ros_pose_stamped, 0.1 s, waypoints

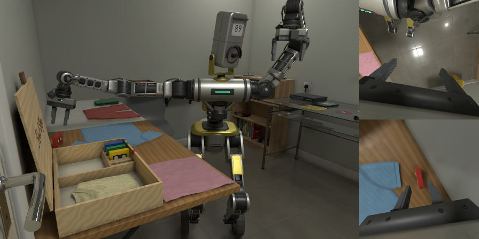R 264 -777 114, 12 -20 -97, 13 -97 21, 42. L 223 258 408, 0 0 -100, 0 100 0, 110. Base. Camera 1303 -195 423, -96 -2 -27, -2 100 1
right_pose: {position: {x: 0.2638, y: -0.7767, z: 0.1139}, orientation: {x: 0.991, y: 0.071, z: 0.055, w: 0.104}}
right_gripper: {position: 0.0424}
left_pose: {position: {x: 0.2235, y: 0.2585, z: 0.4079}, orientation: {x: 0.000, y: 1.000, z: 0.000, w: 0.000}}
left_gripper: {position: 0.1100}
base: {forward: 0.0000, left: 0.0000, turn_left: 0.000}

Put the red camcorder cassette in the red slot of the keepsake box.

right_pose: {position: {x: 0.2600, y: -0.7868, z: 0.1099}, orientation: {x: 0.991, y: 0.053, z: 0.054, w: 0.109}}
left_pose: {position: {x: 0.2226, y: 0.2584, z: 0.4079}, orientation: {x: 0.000, y: 1.000, z: 0.000, w: 0.000}}
base: {forward: 0.0005, left: 0.0003, turn_left: 0.001}
